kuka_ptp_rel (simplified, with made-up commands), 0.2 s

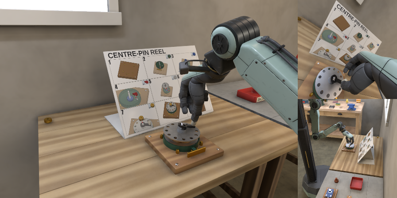R joints 13 -13 136 -18 -87 21, 436 -135 111, 2 -6 -100, 77 -64 5, 27, tips 20 33 149, 31 79 150, 8 79 150, -13 48 79. Torso joints 650. Base. Camera 198 364 365, 58 -72 -37, -77 -63 1

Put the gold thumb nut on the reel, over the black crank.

PTP_REL {A1 -4.74, A2 4.09, A3 -1.37, A4 -1.88, A5 -3.40, A6 1.60}
GRIP(35.7)
SET_thumb({thumb_x 0.0, thumb_y -2.0, thumb_z 0.0})
SET_index({index_x 0.0, index_y 2.0, index_z 0.0})
SET_middle({middle_x 0.0, middle_y 2.0, middle_z 0.0})
